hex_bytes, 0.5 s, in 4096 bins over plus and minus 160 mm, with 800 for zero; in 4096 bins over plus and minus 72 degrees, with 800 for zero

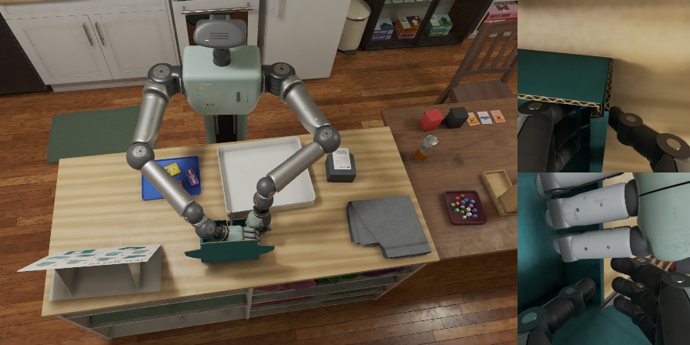R 46 1493 529, 77 64 1, 63 -77 12, 16, tips 0 -18 145, 23 16 147, 0 16 147, -23 16 146. L 59 1551 591, -7 98 -20, 99 8 7, 4, tips 0 11 143, 23 -11 145, 0 -11 145, -23 -11 145. Base. Camera 1584, 4 87 49, 100 -4 0

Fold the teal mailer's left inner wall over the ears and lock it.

82A697892800800800F3E8008008008008008008008008008008008008008008217C480180FFEF80080F80E800800800800800800800800800800800800
